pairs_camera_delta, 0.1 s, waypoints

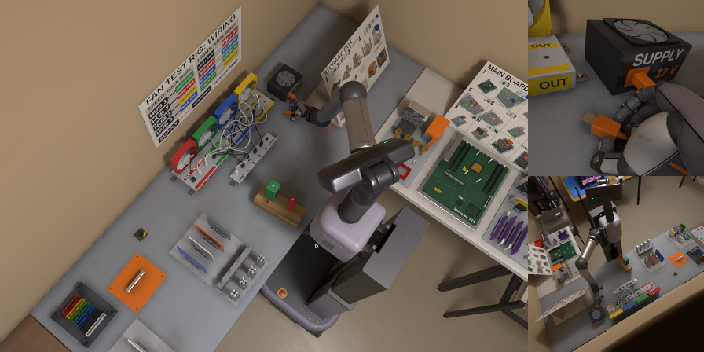R 109 -268 1873, -63 29 72, 0 -93 36, 12, tips 15 22 90, 15 57 92, 6 37 62, -8 34 56. Base. Camera 2443, 5 -36 -93

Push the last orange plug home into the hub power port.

position x=+0 y=+0 z=-1 rotation rx=+0.0 ry=+0.2 rz=+0.5 grip=-8 thumb thumb_x=+0 thumb_y=+5 thumb_z=+0 index index_x=+1 index_y=-8 index_z=+0 middle middle_x=+0 middle_y=+0 middle_z=+0 ring ring_x=+0 ring_y=-1 ring_z=+0
